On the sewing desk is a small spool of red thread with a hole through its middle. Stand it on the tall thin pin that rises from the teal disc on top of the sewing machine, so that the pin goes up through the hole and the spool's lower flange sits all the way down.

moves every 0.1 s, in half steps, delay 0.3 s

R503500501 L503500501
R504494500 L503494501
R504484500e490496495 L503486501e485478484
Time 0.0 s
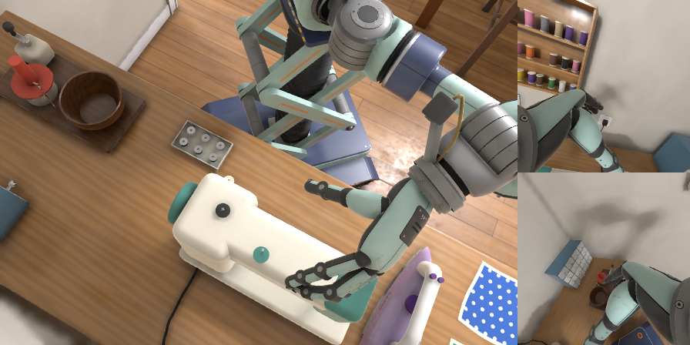C570 R458605420503566425413538530096t515488623i521606624m504606625r487607622e461606516 L517623274422561515521503598096t515512623i521394624m504394625r487393622e620650316

R504472500e490484495 L504474500e486464486
R504462500e490474495 L504462500e485452484
R503454501e491470493 L504454500e482448481
R503452501e491468493 L503452501e481448479
R504458500e489470493 L503458501e483450483
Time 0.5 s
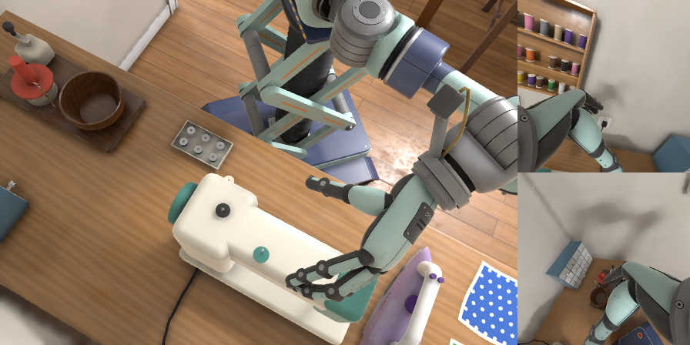C570 R458599419503566425413538530096t515488623i521606624m504606625r487607622e461601515 L517617274422561515521503598096t515512623i521394624m504394625r487393622e620645316

R504460500e488472496 L504462499e485452484
R503458501e488470496 L504460500e485450484
R503458501e488470496 L504458500e485448484
R504458500e488470496 L504458500e485448484
R504460500e490470495 L504458500e484450485
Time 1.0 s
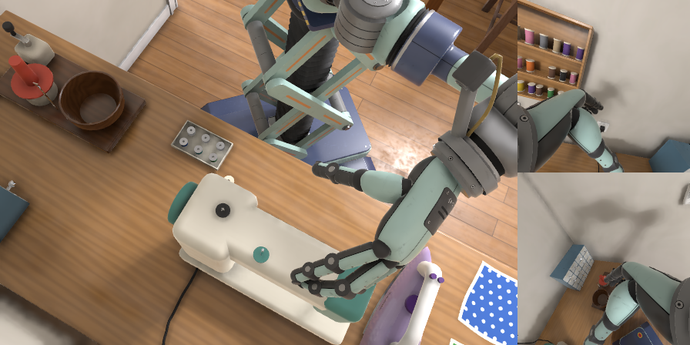C570 R457587419503566425413538530096t515488623i521606624m504606625r487607622e461589515 L517605274422561515521503598096t515512623i521394624m504394625r487393622e620634316

R504458500e490470495 L504458500e483450483
R504460500e488472496 L503460501e483450483
R504458500e487470494 L503458501e483448483
R503460501e488470496 L503460501e485448484
R503458503e488470496 L504460500e485448484
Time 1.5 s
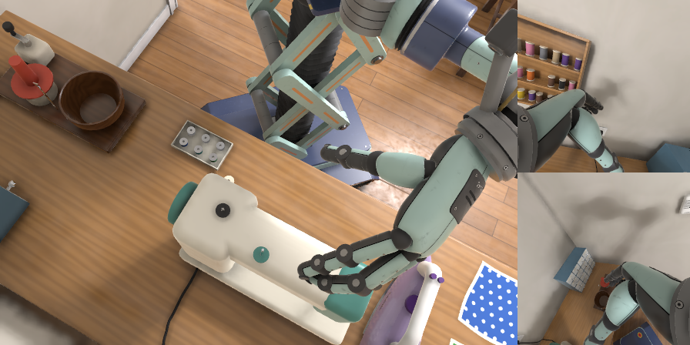C570 R458576419503566425413538530096t515488623i521606624m504606625r487607622e461578515 L517594274422561515521503598096t515512623i521394624m504394625r487393622e620623316

R505460502e488470496 L504462500e485450484
R504468500e486474497 L504468500e487452488
R504480500e487486499 L504480500e489464487
hold
hold
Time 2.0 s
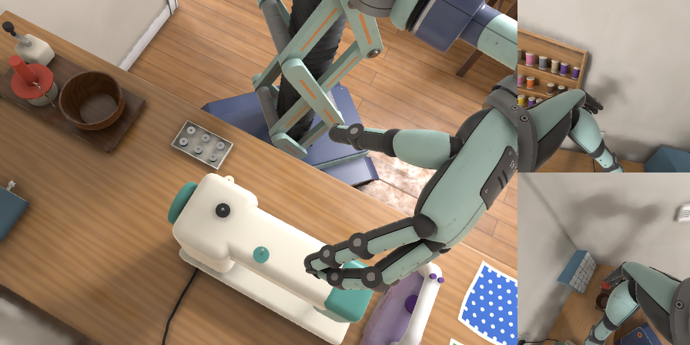C570 R458565420503566425413538530096t515488623i521606624m504606625r487607622e461567515 L517583274422561515521503598096t515512623i521394624m504394625r487393622e620612316

hold
hold
hold
R504496500 L504496500
Lr500503501
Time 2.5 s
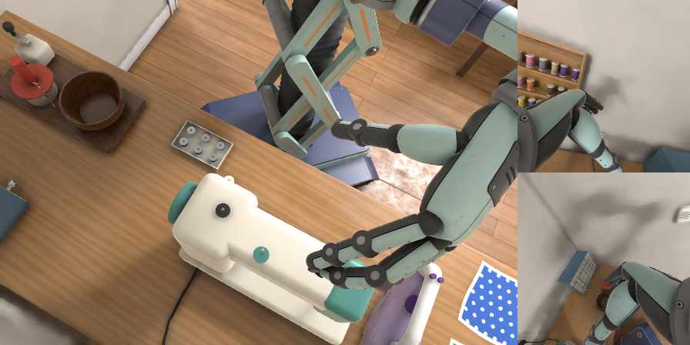C570 R457565420503566425413538530096t515488623i521606624m504606625r487607622e461566516 L517583274422561515521503598096t515512623i521394624m504394625r487393622e621611317

Li501500500m501500500r500525500
Li502500500m502500500r501555484
Lr502559458
Li502500500r503539446
Lr502512463
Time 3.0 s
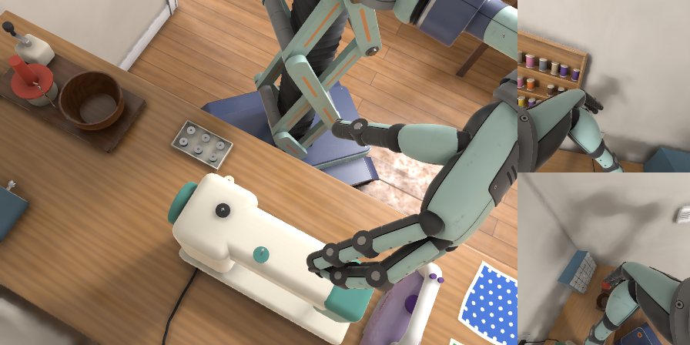C570 R458565420503566425413538530096t515488623i521606624m504606625r487607622e461566516 L517583274422561515521503598096t515512623i522395624m505394625r488421621e621610316

Lr501502484
Lr500500495
L499500503t500498501i500505501m500502500
L479510508493504494500t500495501i500508501m500506500
L457522516487508488500t500492501i500511501m500509500
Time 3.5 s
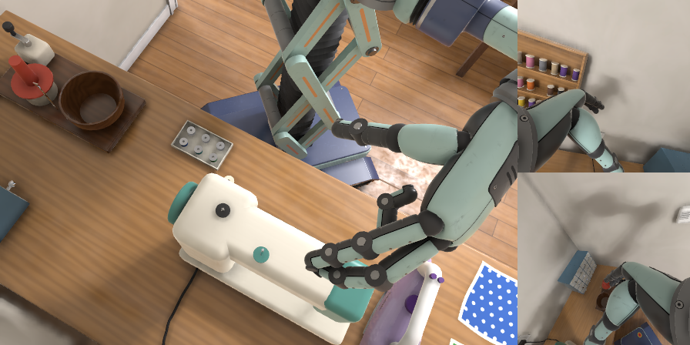C570 R458565420503566425413538530096t515488623i521606624m504606625r487607622e461566516 L517583274422561515521503598096t515512623i524395624m506394625r490460568e620610316

L433532526481510484500t500490501i500511500m500510500
L415540530477514479500t500489500i500511500m500511500
L410544532475516480500t500489500i500510500m500511500
L412546533476518481500t500489500i500504500m500511500
L417548534476520481500t500495500i500504500m501505500
